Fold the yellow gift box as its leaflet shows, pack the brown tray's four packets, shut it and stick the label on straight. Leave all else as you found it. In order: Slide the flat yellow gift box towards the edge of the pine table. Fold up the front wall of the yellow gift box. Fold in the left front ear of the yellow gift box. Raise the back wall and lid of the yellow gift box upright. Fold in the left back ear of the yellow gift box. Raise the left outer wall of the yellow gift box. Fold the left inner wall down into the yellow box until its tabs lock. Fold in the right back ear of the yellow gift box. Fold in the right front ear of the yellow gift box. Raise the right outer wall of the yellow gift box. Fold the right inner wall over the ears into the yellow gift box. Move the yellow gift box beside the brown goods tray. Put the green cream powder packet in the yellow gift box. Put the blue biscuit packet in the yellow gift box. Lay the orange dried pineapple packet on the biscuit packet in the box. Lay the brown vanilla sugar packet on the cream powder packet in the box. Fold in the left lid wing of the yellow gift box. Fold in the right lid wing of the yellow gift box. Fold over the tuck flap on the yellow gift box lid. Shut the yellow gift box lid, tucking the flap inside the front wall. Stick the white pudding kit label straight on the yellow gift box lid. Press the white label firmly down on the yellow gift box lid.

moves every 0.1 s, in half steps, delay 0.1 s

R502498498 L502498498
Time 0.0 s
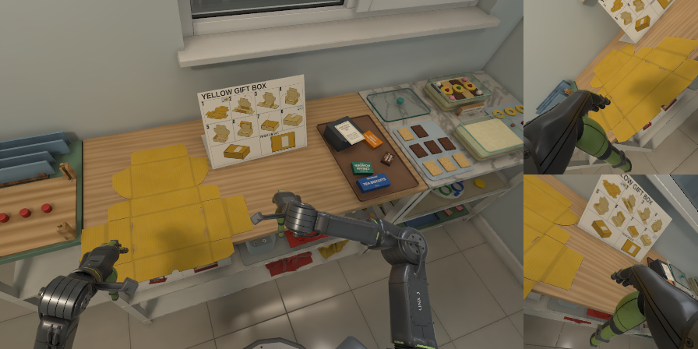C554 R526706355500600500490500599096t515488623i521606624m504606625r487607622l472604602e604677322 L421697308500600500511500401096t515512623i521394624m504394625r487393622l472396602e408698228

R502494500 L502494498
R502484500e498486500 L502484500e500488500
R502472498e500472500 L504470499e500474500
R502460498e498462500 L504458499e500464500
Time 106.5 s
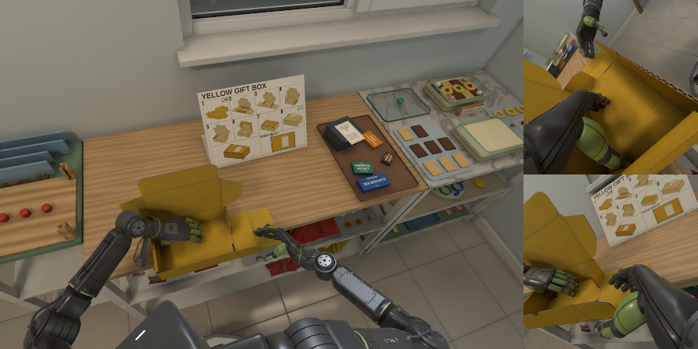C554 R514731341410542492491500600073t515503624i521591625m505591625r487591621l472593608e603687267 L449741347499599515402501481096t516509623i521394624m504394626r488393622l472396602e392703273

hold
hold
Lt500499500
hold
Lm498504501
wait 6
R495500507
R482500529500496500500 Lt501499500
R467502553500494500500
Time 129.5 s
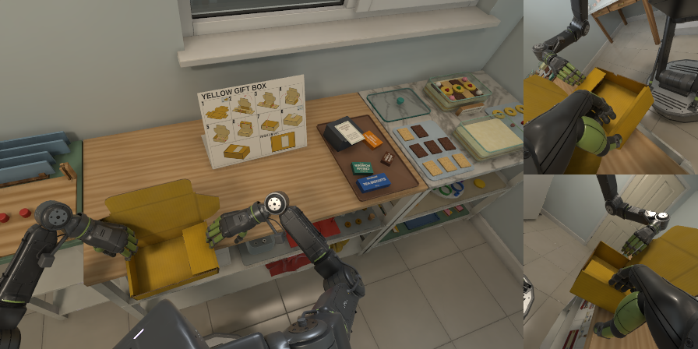C554 R486727341467594488411465470073t515503624i521590626m503590625r487591622l472593608e570706304 L411718326500600500400500507027t515474625i521432625m504432625r488431622l473430609e370690263

L500544500
Rm500488500 L500558500
L500562500
L500564500i500503500
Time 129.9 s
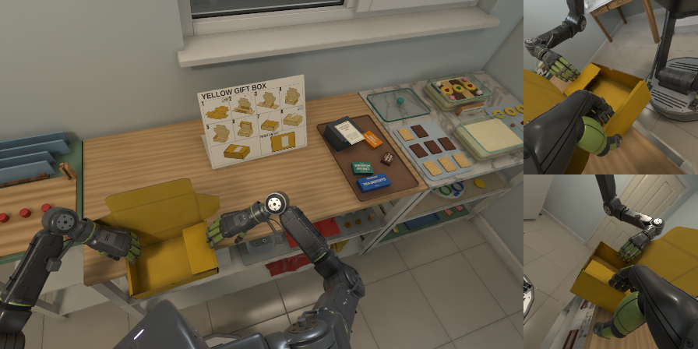C554 R486727341467594488411465470073t515503624i521591626m503590625r487591622l472593608e570706304 L411727326500600500400500507028t515474625i521429626m504432625r488431622l473430609e371693262

L500562500i500504500
Rm501488500 L498540500
L498516498i500505499
hold
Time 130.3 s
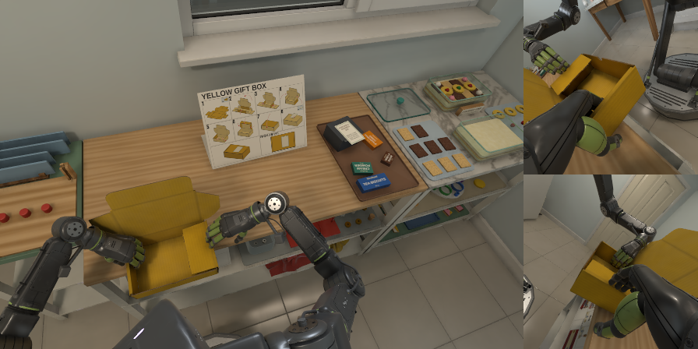C554 R486727341467594488411465470073t515503624i521591626m503590625r487591622l472593608e570706304 L411738326500600500400500507028t515474625i521430626m504432625r488431622l473430609e373697260

R501520496497500492500i500500499 Li500505499
hold
L498498500500498500500i500505499
R500518500 L504498497500486500500
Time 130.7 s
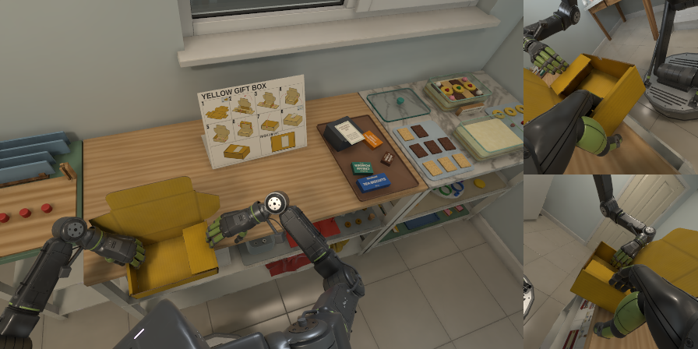C554 R486727341467594488411465470073t515503624i521591625m503591625r487591622l472593608e570706304 L412738326500600500400500507028t515474625i521431626m504432625r488431622l473430609e373697260

R497516506 L511496491500470500500i500506499
R495514511499502494500i500500501m501488501 L516496480500468500500
R496512513499502496500 L520496467502476500500
R497512508 L521496457502484500500i501500499
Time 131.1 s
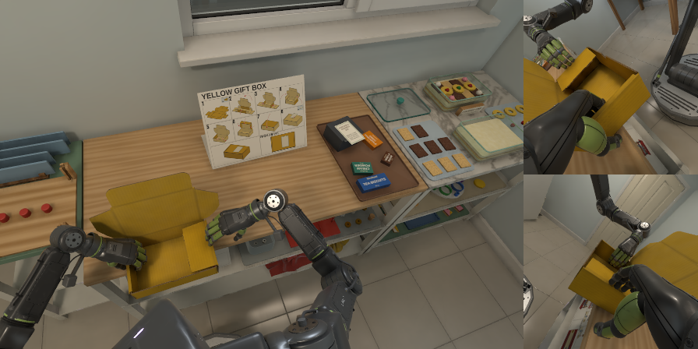C554 R485727343467594488411465470073t515503624i521591625m505590625r487591622l472593608e569706305 L414738323500600500401500488025t515474625i521436625m504432625r488431622l473430609e371699255

L520498451500490500500i500497500
Rm498491500 L518500451500492498500i500496501
L518498451500492498500
Rm498492500 L512498468498494500500
